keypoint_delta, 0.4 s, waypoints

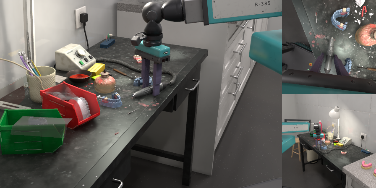R 45 570 1280, 0 100 0, -65 0 76, 43. Camera 587, 1 42 91, 100 -2 0

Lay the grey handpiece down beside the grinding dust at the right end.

R500500500474500530527499469
